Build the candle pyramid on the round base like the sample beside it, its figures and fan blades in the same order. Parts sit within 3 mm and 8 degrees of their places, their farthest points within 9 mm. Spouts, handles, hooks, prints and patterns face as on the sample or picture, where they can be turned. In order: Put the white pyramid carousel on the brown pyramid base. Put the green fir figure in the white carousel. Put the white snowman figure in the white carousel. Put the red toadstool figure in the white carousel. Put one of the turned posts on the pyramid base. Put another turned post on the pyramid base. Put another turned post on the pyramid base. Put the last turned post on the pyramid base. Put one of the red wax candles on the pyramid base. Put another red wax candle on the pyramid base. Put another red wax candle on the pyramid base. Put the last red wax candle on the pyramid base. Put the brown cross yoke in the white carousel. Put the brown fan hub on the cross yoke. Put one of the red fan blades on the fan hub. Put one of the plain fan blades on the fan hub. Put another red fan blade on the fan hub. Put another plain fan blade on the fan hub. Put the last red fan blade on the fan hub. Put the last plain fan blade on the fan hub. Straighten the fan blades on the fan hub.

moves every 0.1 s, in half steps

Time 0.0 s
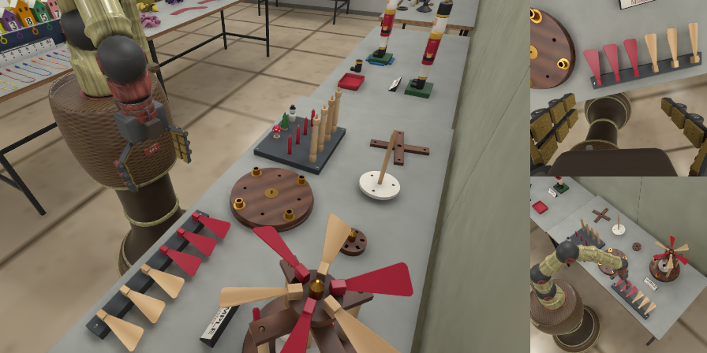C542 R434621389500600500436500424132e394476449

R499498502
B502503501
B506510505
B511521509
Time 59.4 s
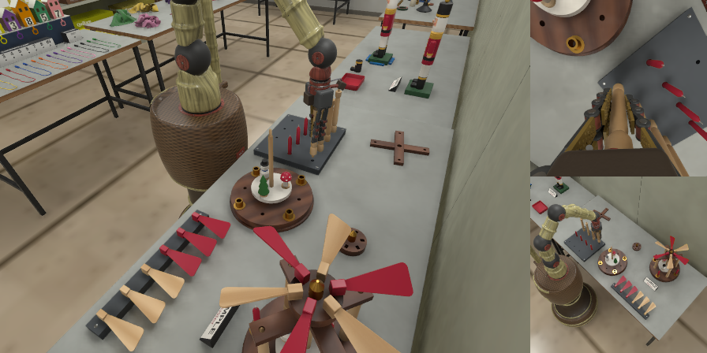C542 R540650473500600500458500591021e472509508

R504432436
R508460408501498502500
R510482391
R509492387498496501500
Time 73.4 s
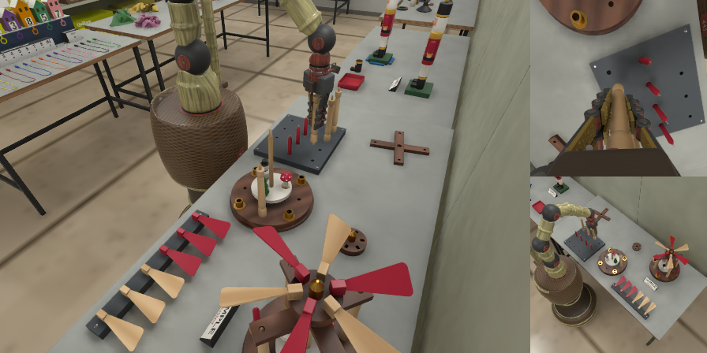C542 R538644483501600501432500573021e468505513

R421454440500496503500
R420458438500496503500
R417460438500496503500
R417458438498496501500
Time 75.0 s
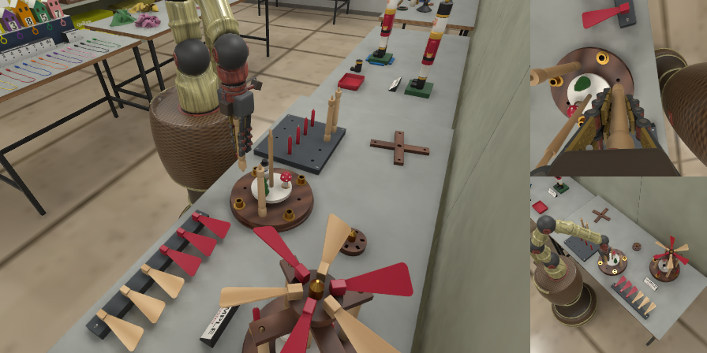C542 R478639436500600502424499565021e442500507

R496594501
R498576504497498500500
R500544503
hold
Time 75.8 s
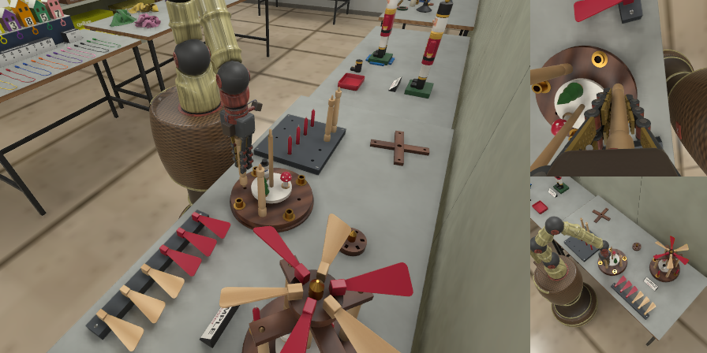C542 R478652436500600500423500564021e446505498

hold
R498496504
hold
hold
hold
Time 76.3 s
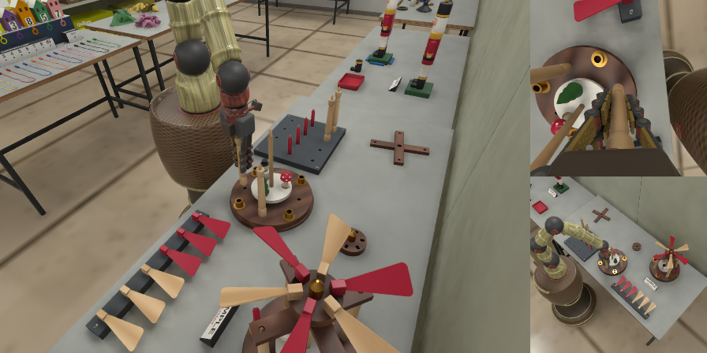C542 R478652437500600500423500564021e446505498

R502506503501500502500
R505514504
R504518505501500502500
R500516503
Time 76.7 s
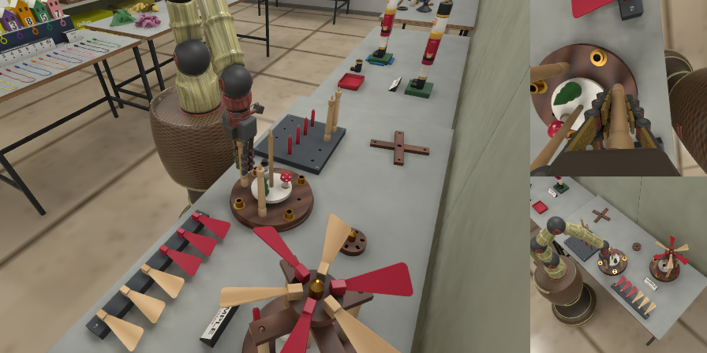C542 R479655437499600501423498564021e448506496

R498518501
R497520502
R496532505
R496542508503500500500
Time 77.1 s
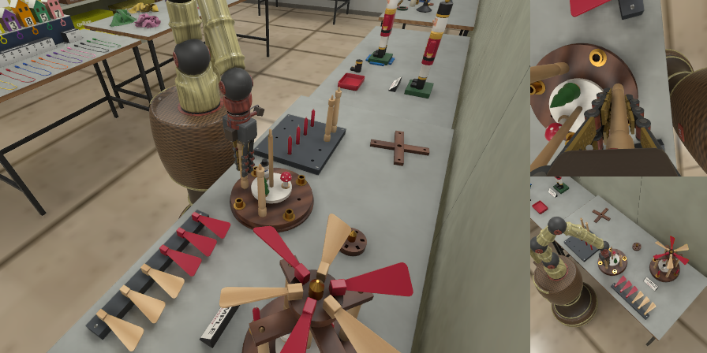C542 R479657437499600501423498564021e449507494

R494546509
R494550512504500499514
R494544512
R494542512504500502500
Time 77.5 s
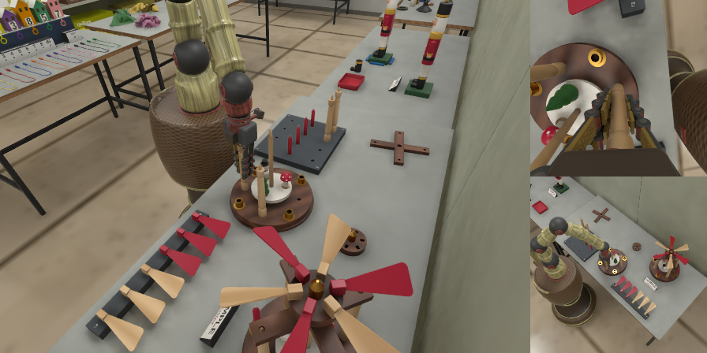C542 R479659437499600501423498564021e450508493

hold
hold
hold
R493542510504500502500
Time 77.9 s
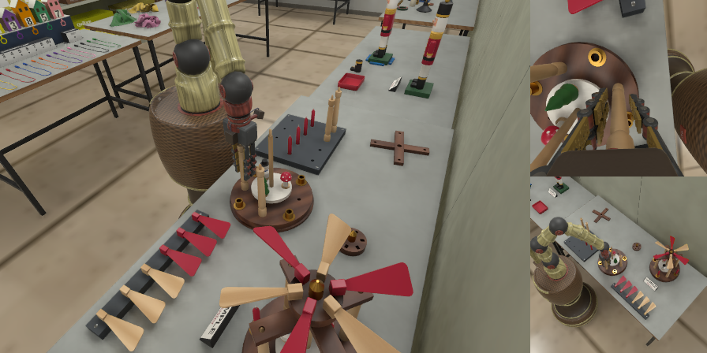C542 R479659437499600501423498564036e450508493

hold
hold
hold
R495520506501500502500
R498500504500500500500
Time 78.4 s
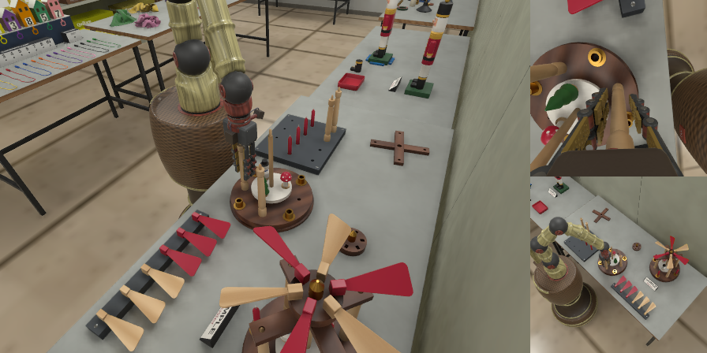C542 R479659437499600501423498564036e450508493

R498480501
R498456501500500500508
R497422502500502500500
R498398504
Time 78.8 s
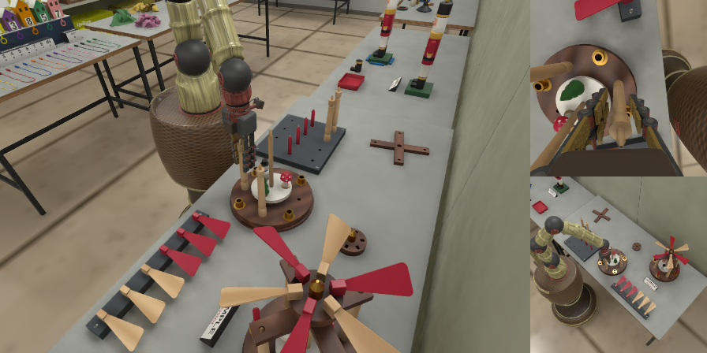C542 R479647437499600502424498565036e446504499

R499390506500502500500
R507392510500504500500
R523398520
R538408534501504502500
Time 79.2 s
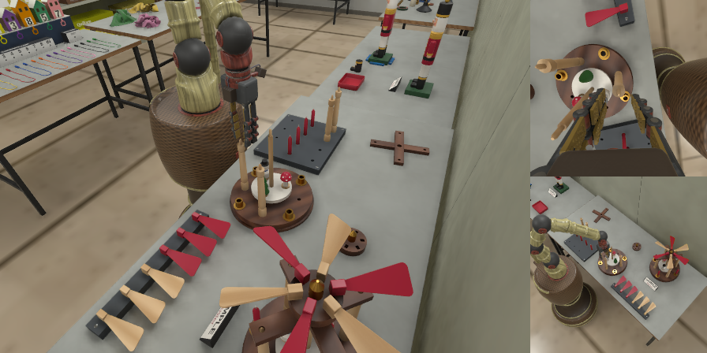C542 R482625440500600501425499566044e440498513

R555430551500504500500
R569454563500504500500
R576476570502504499500
R580490572502504499500
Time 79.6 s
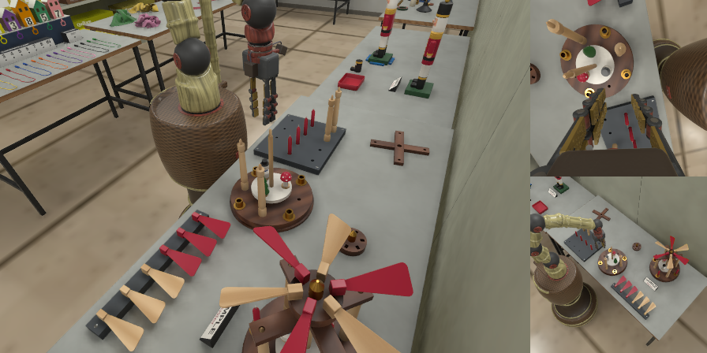C542 R497617453499600500427499569044e438496521

R580498572502504499500
R580500575502504499500
R580500575503504498500
R579500573502504496500
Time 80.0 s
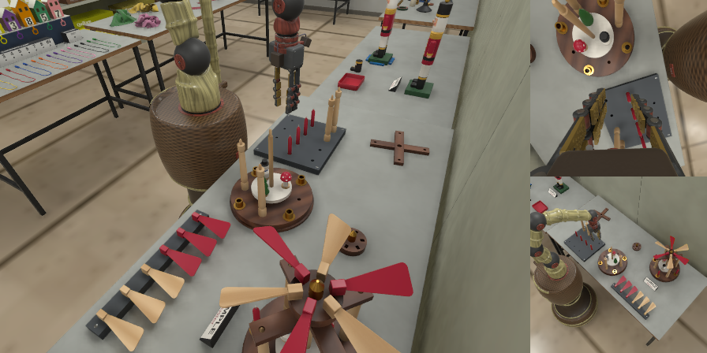C542 R515617469499600500429499571044e441496521

R579502573
R580502575502504499500
R582500574502504499500
R580500572503504498500
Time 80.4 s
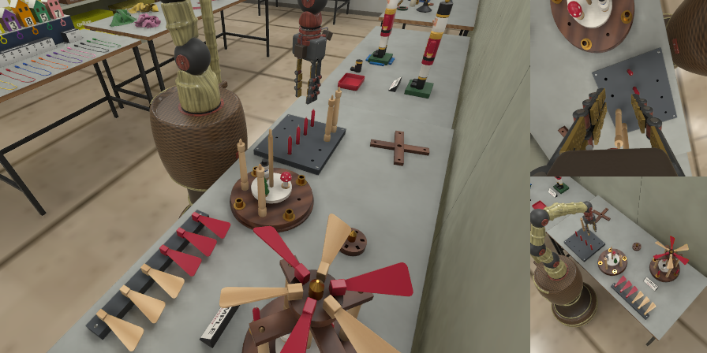C542 R532618485498600500431499573044e448497521

R579500573502504496500
R578502572502504496500
R578506572502504499500
R576514570502504499500
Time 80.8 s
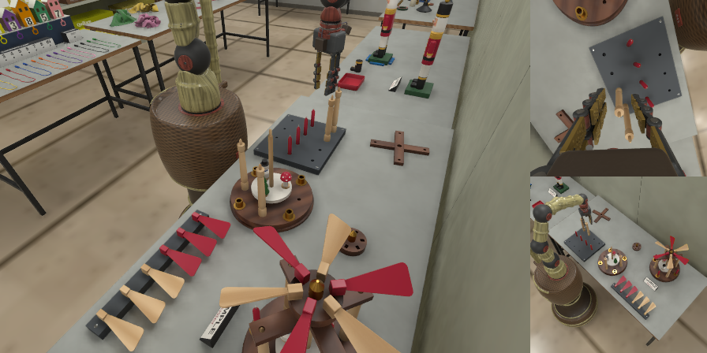C542 R549619500499600500433499575044e459499521

R564528557
R544536542502504496500
R521524524
hold
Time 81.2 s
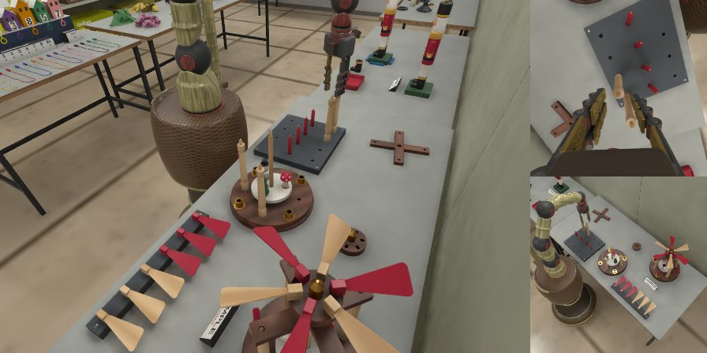C542 R558625508500600500435500576044e468502522

R497496500502500499500
hold
hold
R498500501
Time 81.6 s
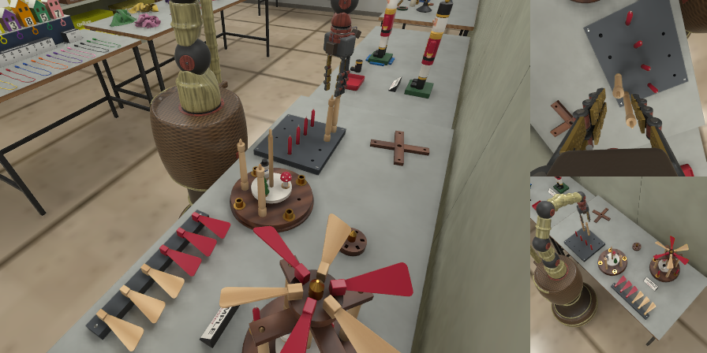C542 R558625508500600501435499576044e468502522

hold
R494496499
hold
hold
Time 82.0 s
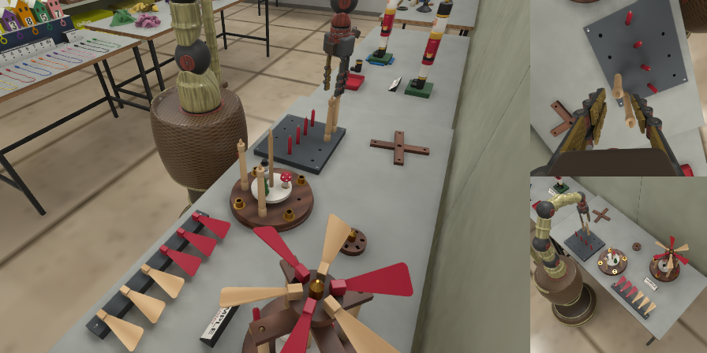C542 R558625508500600501435499576044e468502522

R496498498
hold
R497498500
R497512500
R496540498
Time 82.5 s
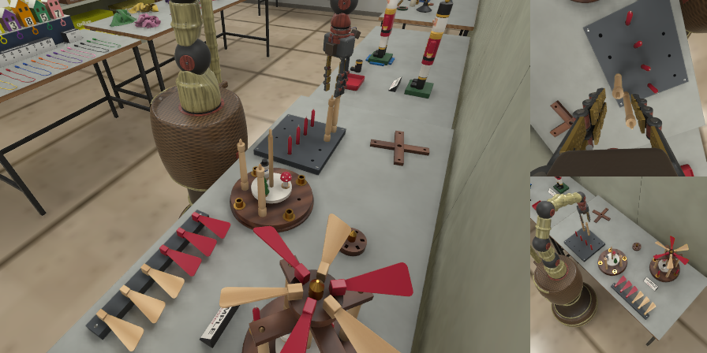C542 R558626508500600501435499576044e469502522

R498570497
R498586497
R496594498
R497596500499498498500
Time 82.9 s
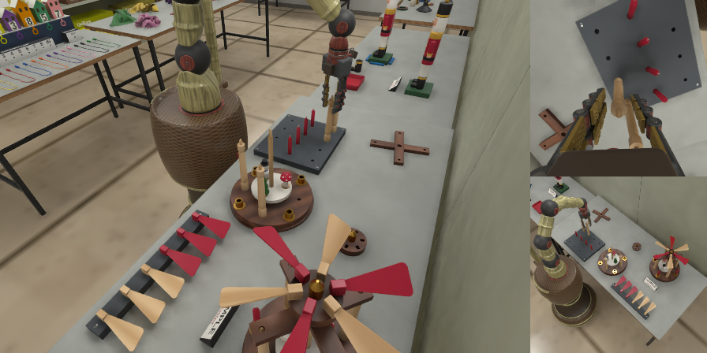C542 R558644507499600501435499576044e478508520

R497590500
R497576500
R497552500
R496522501
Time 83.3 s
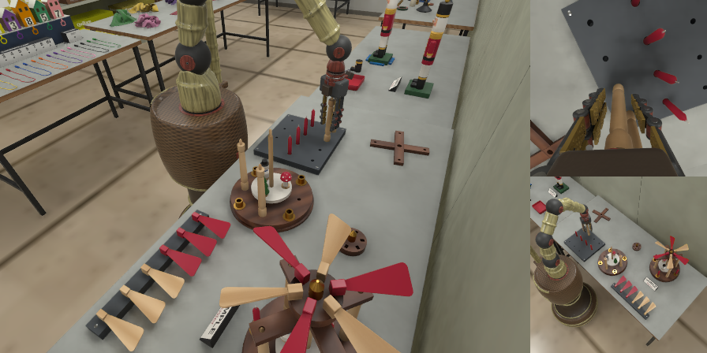C542 R558661507499600500434499575044e487515519

hold
R494502499500500500460
R497502500500500500460
R497502500500500500460
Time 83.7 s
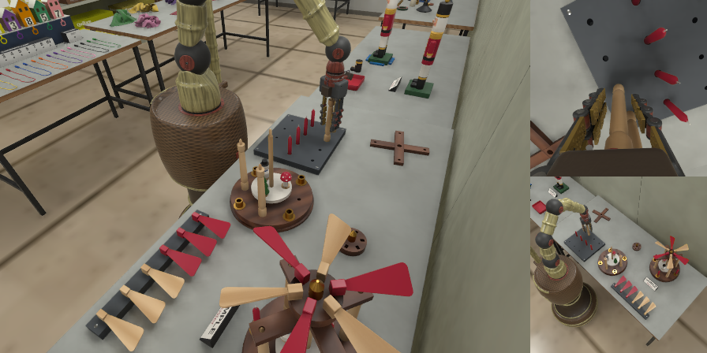C542 R558661507500600500434500575043e487515519

hold
R494502499500500500462
hold
hold
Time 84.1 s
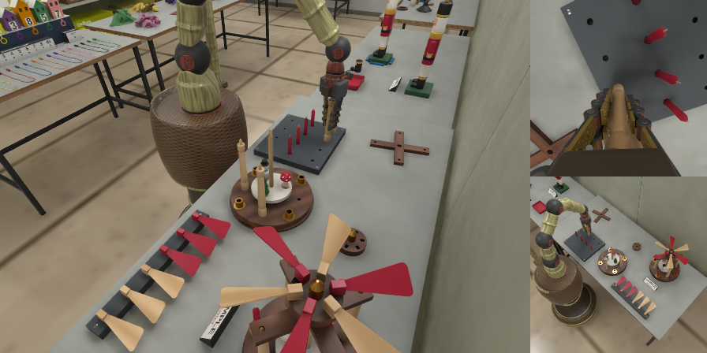C542 R558661507500600500434500575023e487515519

hold
hold
hold
hold
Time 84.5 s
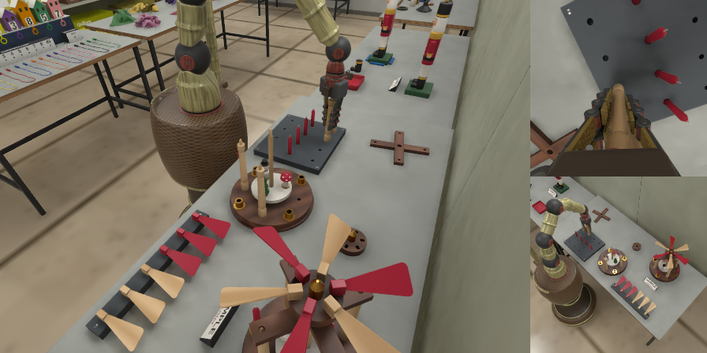C542 R558661507500600500434500575022e487515519

hold
hold
hold
R494490499
R494478499
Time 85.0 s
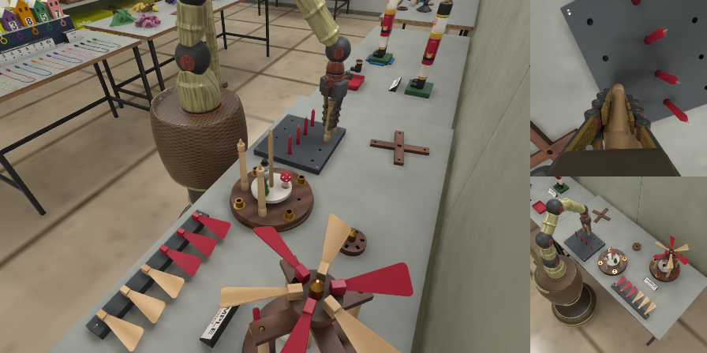C542 R557661507500600500434500575021e487515519

R497466500
R496456495500502500500
R490438480500506500500
R482424461500510500500
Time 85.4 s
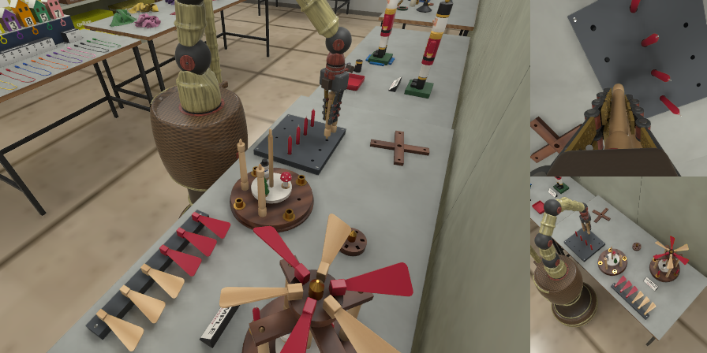C542 R557652506500600500436500577021e481510519

R470434432500514500500
R462456411501514502500
R456476400501514502500
R457486397498514501500
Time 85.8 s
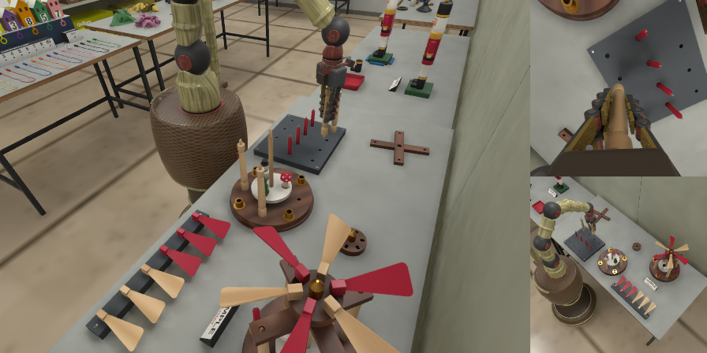C542 R550642488501600501444499583021e472506514

R454492397497514502500
R454494397498514501500
R455494396498514501500
R455494396497514500500
